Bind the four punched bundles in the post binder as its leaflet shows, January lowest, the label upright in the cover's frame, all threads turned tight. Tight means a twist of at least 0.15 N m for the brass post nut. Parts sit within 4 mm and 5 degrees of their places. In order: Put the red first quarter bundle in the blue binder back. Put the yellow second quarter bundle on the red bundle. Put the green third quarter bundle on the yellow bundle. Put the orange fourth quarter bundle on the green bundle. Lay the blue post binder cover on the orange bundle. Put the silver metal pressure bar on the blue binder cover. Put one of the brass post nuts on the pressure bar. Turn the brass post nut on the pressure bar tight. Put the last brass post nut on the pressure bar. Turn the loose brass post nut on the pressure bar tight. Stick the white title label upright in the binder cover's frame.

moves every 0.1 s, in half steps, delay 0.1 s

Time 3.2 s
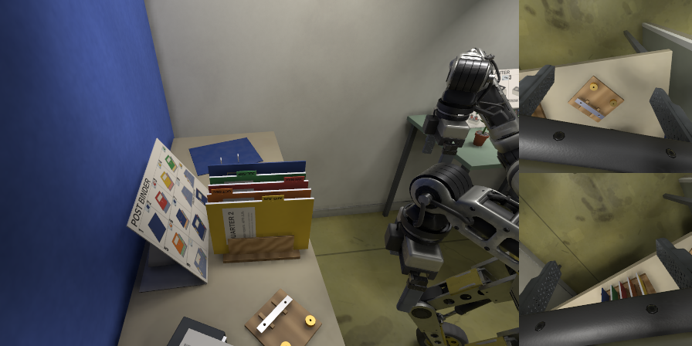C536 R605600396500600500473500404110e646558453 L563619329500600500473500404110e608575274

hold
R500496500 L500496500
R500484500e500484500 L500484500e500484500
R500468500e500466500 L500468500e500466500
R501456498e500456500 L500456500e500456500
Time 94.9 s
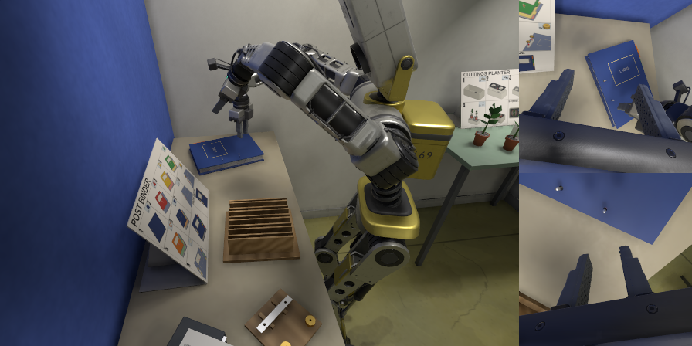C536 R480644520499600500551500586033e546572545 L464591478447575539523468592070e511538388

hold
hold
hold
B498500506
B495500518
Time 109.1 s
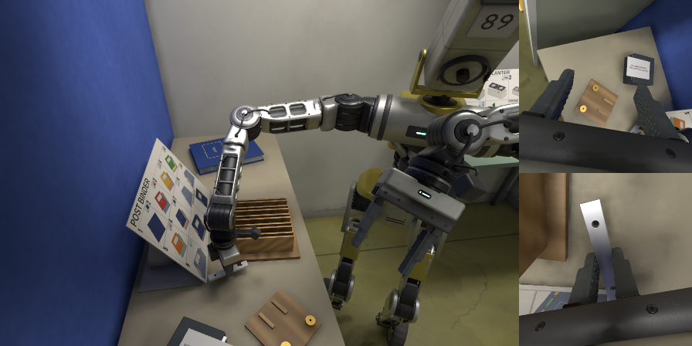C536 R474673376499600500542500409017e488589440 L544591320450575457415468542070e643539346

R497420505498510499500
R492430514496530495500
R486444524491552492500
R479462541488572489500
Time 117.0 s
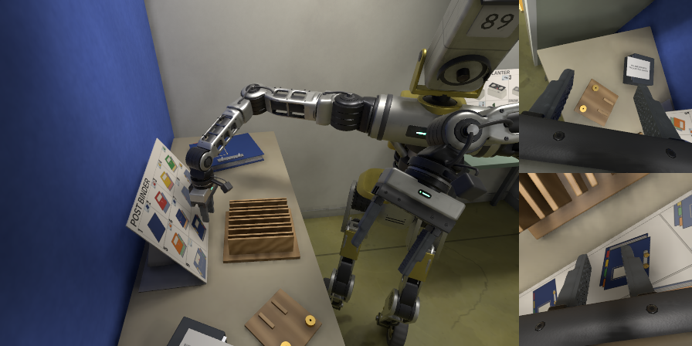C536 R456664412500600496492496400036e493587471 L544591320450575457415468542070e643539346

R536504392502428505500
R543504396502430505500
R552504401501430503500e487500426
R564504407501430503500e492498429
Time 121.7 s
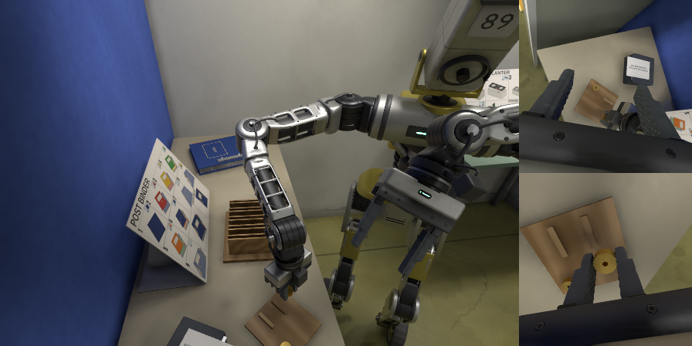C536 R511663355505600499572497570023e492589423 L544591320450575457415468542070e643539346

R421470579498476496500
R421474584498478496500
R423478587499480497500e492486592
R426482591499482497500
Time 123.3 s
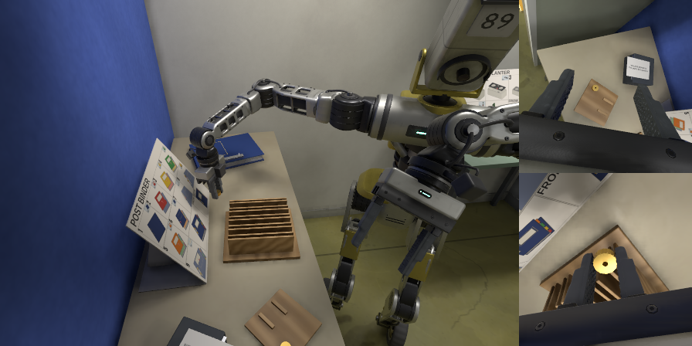C536 R460658444511599495538500592023e506587494 L544591320450575457415468542070e643539346

R487514617501496503500
R491512617500496504500
R495512619502496505500e543502538
R499510619e543508534
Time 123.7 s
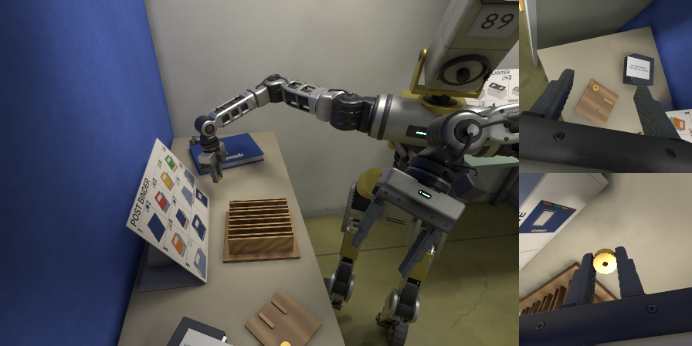C536 R458661470508600496535501594023e516587503 L544591320450575457415468542070e643539346

R502510618502498504500
R504510619503498506500
R507508619505498507500
R510508616503498506500
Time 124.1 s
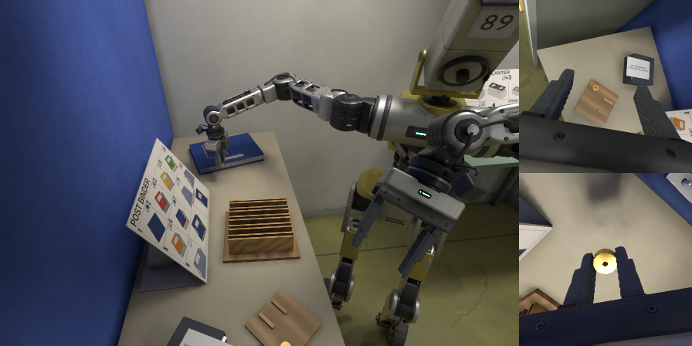C536 R459662493505600498534501594023e523588508 L544591320450575457415468542070e643539346

R511506607503498506500
R508504580503498506500
R505504551
R502502524
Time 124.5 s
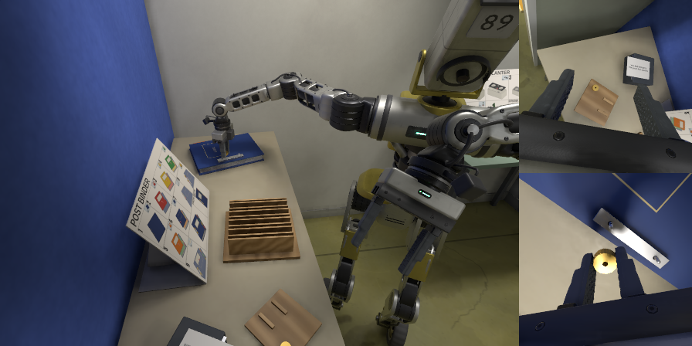C536 R460664514500600500533500594023e529588512 L544591320450575457415468542070e643539346

hold
hold
hold
hold
hold
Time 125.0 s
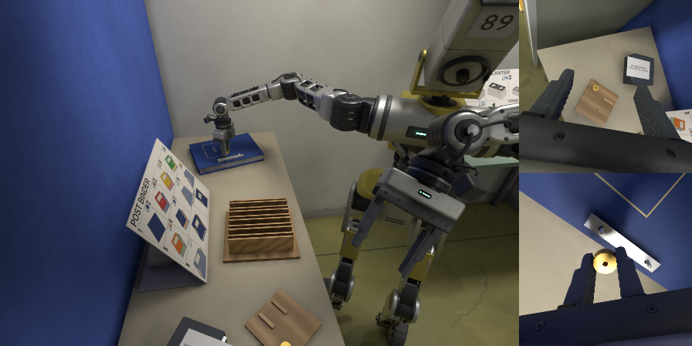C536 R461664516500600500533500594023e530589512 L544591320450575457415468542070e643539346

R501500498
hold
hold
R500498500
hold
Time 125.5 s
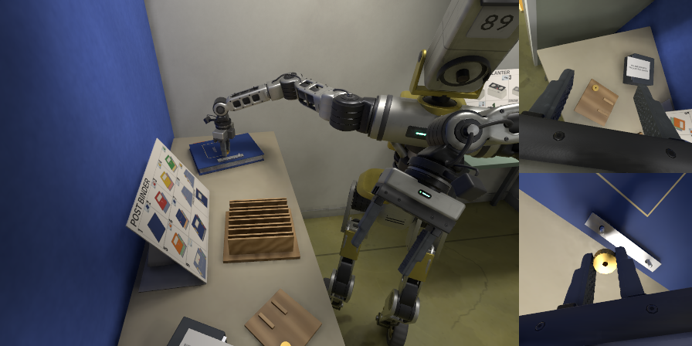C536 R461664515500600500533500594023e530589512 L544591320450575457415468542070e643539346

R495502502500496500500
R483506506500490500500
R476510510500486500500
R476514510502486501500
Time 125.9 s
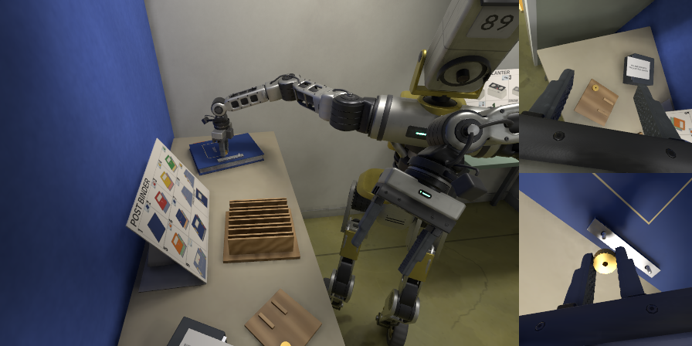C536 R458665516500600500528500596023e528589511 L544591320450575457415468542070e643539346

R484514505502490501500
R494512503
R499512502
R502514501
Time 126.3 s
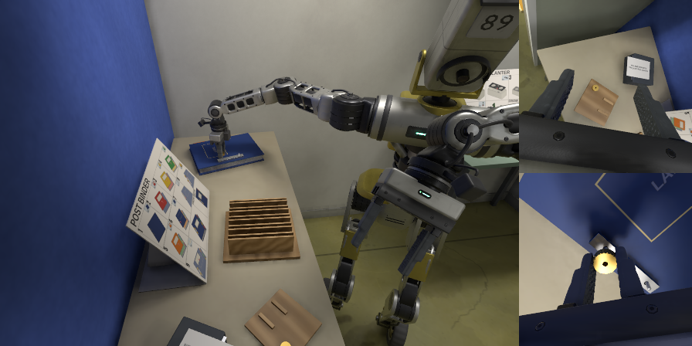C536 R456668517500600501522499597023e524592509 L544591320450575457415468542070e643539346

R500512500
R500510500
R500508500
hold
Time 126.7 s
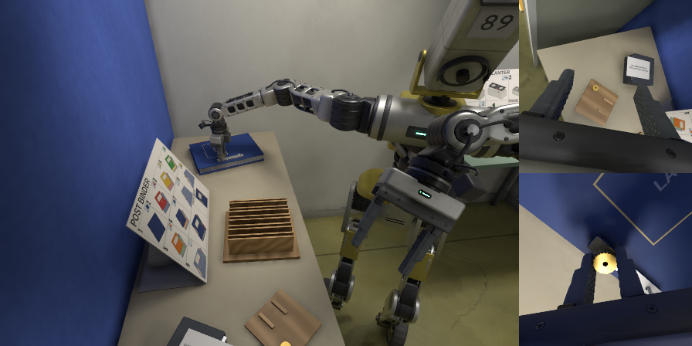C536 R456670518500600501522499597023e524593508 L544591320450575457415468542070e643539346

hold
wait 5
R502504501
R502508501500506500500
R500506500500546500500
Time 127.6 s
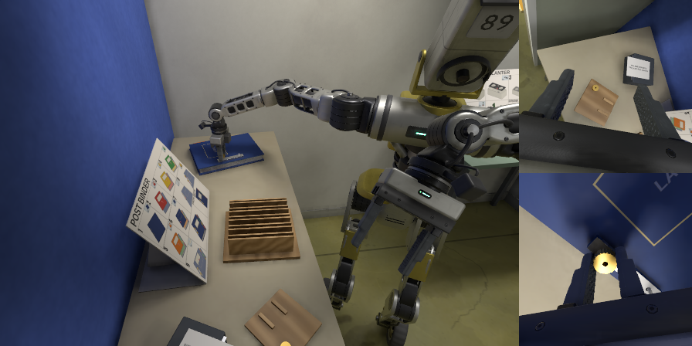C536 R456671518500600501523499597023e524594508 L544591320450575457415468542070e643539346

R500502500500588500500
R498502499500606500500
R498502499500610500500
R498502499500610500500
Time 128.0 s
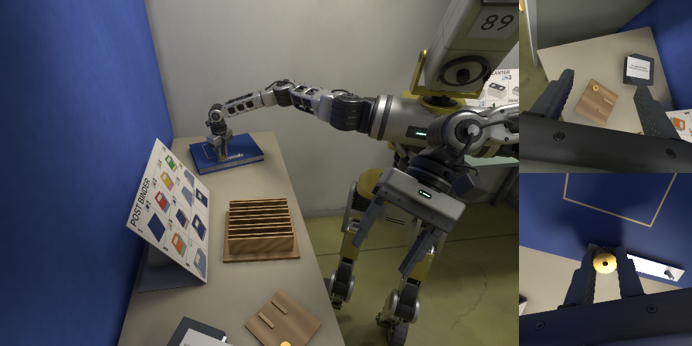C536 R456671517500600500577500564023e523593508 L544591320450575457415468542070e643539346

R498502499500610500500
R498502499500610500500
R497502501500610500500
R497502501500610500500
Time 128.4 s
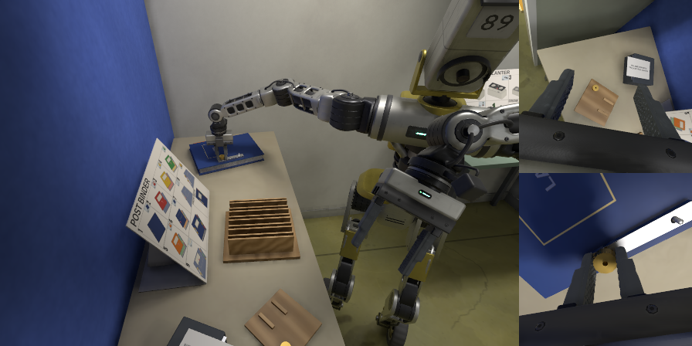C536 R455671517500600500600500497023e523593508 L544591320450575457415468542070e643539346

R497502501500610500500
R497502501500610500500
R497502501500610500500
R499502502500610500500
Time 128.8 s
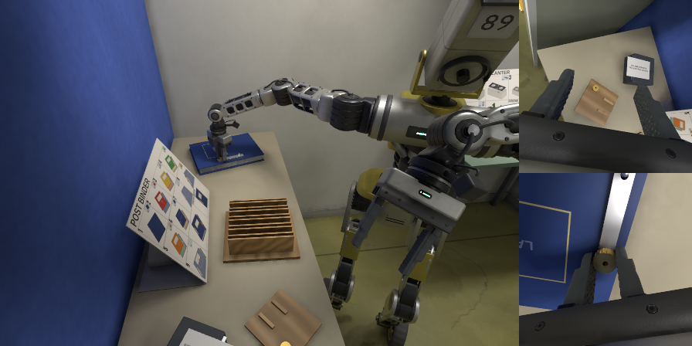C536 R455671517500600500556500417023e522592507 L544591320450575457415468542070e643539346

R498502503500610500500
R499502502500610500500
R499502502500610500500
R499502502500610500500
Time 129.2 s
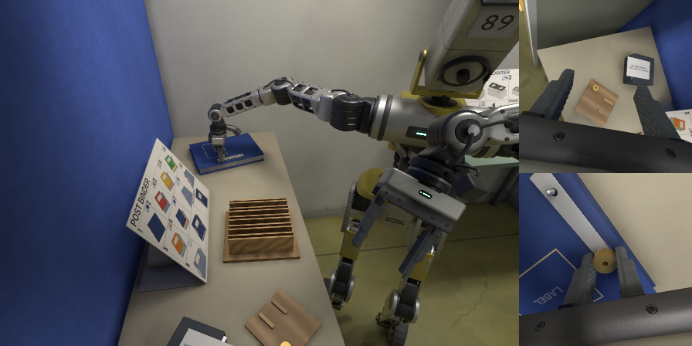C536 R455671518500600500487500401023e522591507 L544591320450575457415468542070e643539346

R501502503500610500500
R501502503500610500500
R501502503500610500500
R501502503500610500500
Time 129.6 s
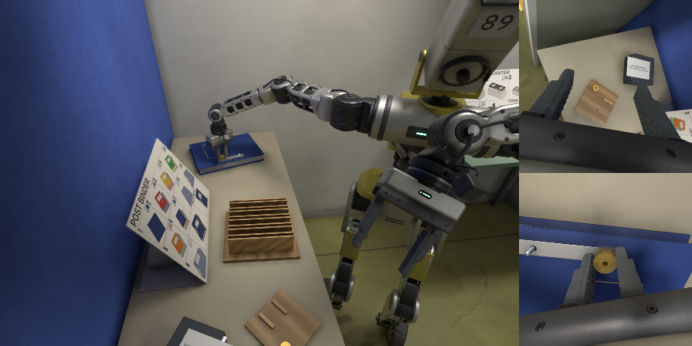C536 R455671518500600500418500443023e521590507 L544591320450575457415468542070e643539346

R501502503500610500500
R502502501500610500500
R502502501500610500500
R502502501500610500500
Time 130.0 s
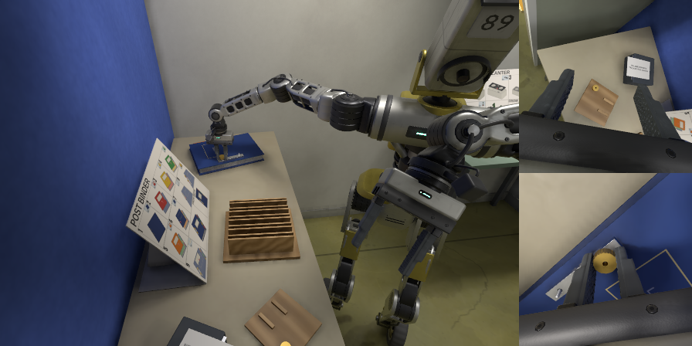C536 R455671518500600500402500522023e521588507 L544591320450575457415468542070e643539346

R502502501500610500500
R500502500500610500500
R500502500500602500500
R500502500500564500500
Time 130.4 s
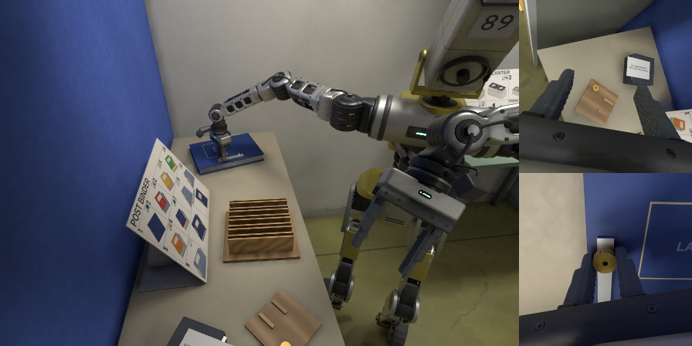C536 R456671518500600500459500591023e520585506 L544591320450575457415468542070e643539346

hold
hold
R500502500500500500500
hold
hold
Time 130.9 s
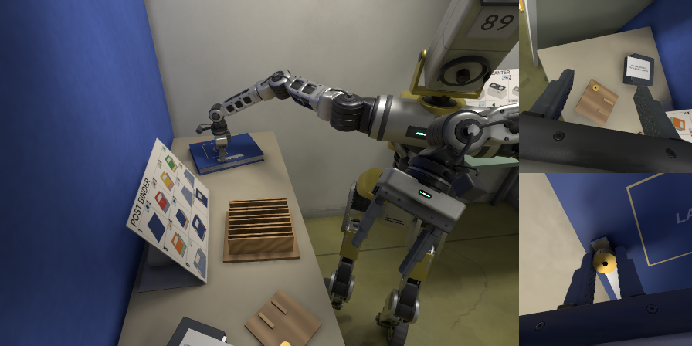C536 R456671518500600500478500597023e520585506 L544591320450575457415468542070e643539346

R499498502500498500510
R497494501500492500509
R498494499500454500500
R498496499500414500500
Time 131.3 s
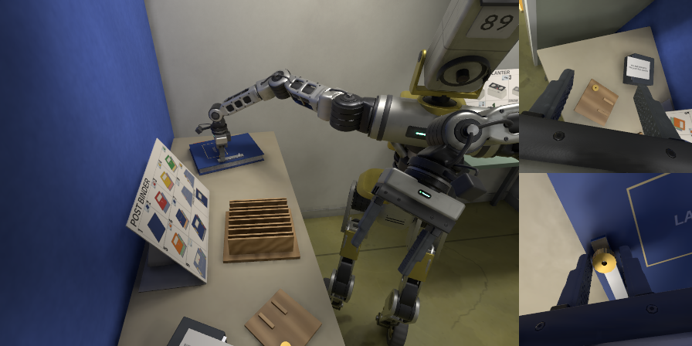C536 R456671518500600500464499593032e520585506 L544591320450575457415468542070e643539346

R498500499500396500500
R500500500500392500500
R500500500500392500500
R500500500500392500500
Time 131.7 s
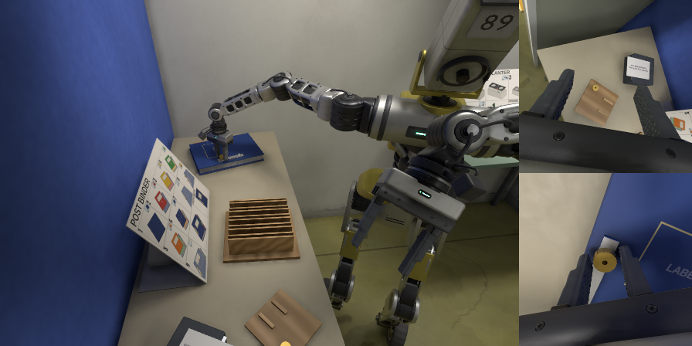C536 R455670518500600500412500548032e521587507 L544591320450575457415468542070e643539346

R500500500500392500500
R500500500500392500500
R500500500500392500500
R500500500500392500500
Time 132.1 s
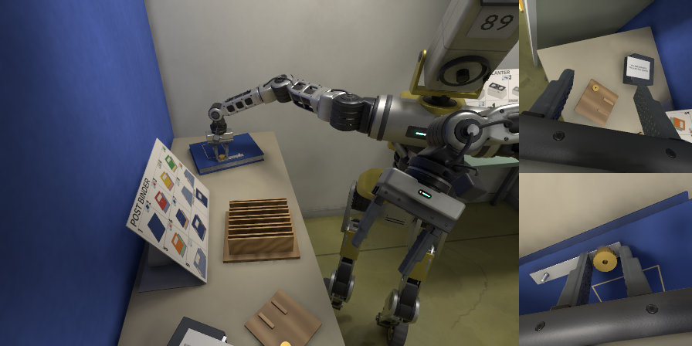C536 R455670518500600500409499459032e522589508 L544591320450575457415468542070e643539346

R500500500500392500500
R500500500500392500500
R500500500500392500500
R500500500500392500500
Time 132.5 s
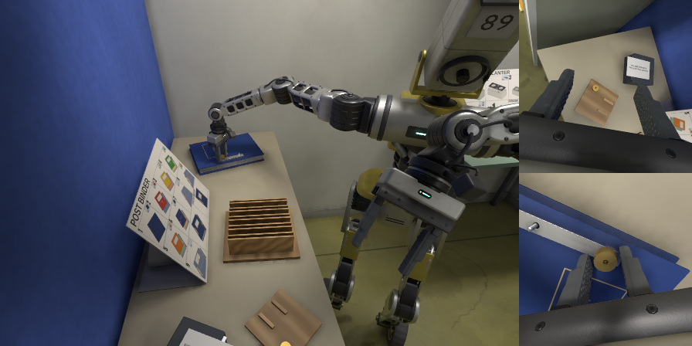C536 R455670518500600500468500405032e523591508 L544591320450575457415468542070e643539346

R500502500500392500500
R500502500500392500500
R500500500502392501500
R500500500502392501500
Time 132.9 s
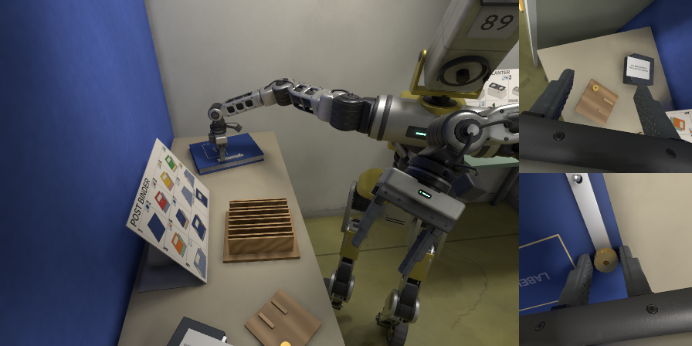C536 R455671518500600500547500412032e523593508 L544591320450575457415468542070e643539346

R500500500500392500500e498500499
R500500500500392500500
R500500500500392500500
R500500500500392500500
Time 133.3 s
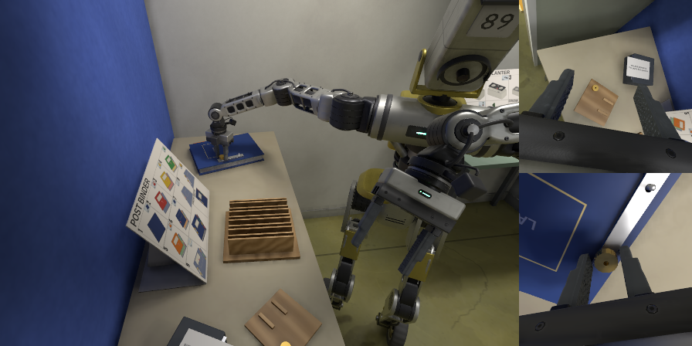C536 R455671518500600500594500465032e523593508 L544591320450575457415468542070e643539346

R500500500500392500500
R500500500500392500500
R500500500500392500500
R500500500500392500500
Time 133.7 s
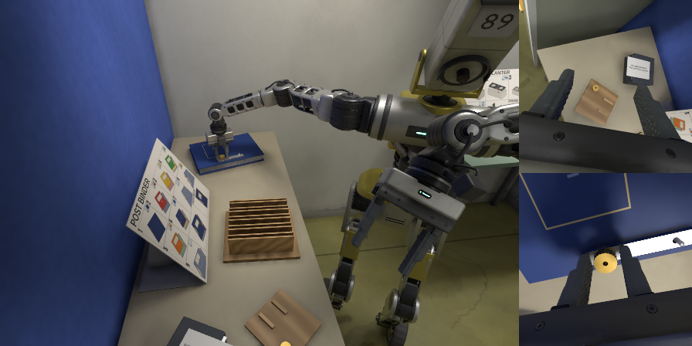C536 R455671518500600500585500553032e523594508 L544591320450575457415468542070e643539346

R498500499500392500500
R500500500500400500500
R500500500500438500500
hold
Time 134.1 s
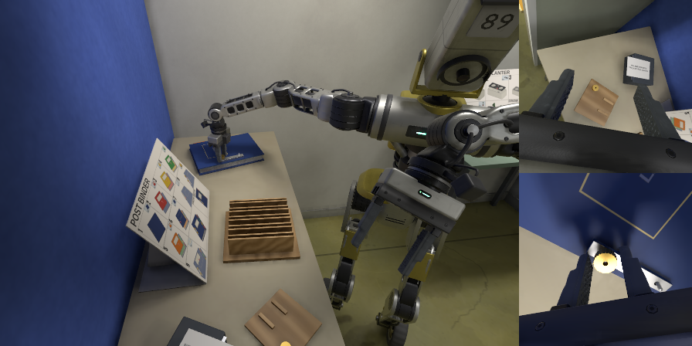C536 R455671518500600500533500594032e524595508 L544591320450575457415468542070e643539346

hold
R500500500500500500468
hold
hold
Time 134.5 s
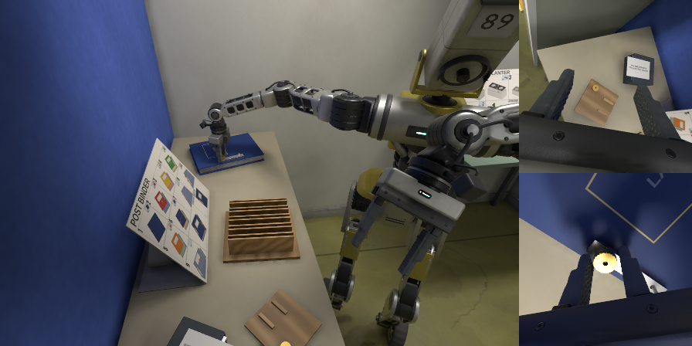C536 R455671518500600500532500595024e523595508 L544591320450575457415468542070e643539346

hold
R500502500500508500500
R500502500500546500500
R500502500500588500500
